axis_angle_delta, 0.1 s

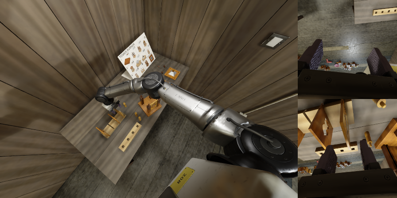R 570 -30 968, -22 -5 -98, 27 -96 -1, 50. L 352 380 1466, 0 0 -100, 0 -100 0, 94. Base. Head -40 63. Camera 208 -41 1652, 35 -29 -89, -65 -76 0

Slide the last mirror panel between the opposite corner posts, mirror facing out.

right position: 0.0 0.0 -0.1; rotation: 0.05 -0.51 -0.86 0.1; gripper: 3.6
left position: 0.0 0.0 0.0
base: 0.0 0.0 0.0
head: 0.1 0.0
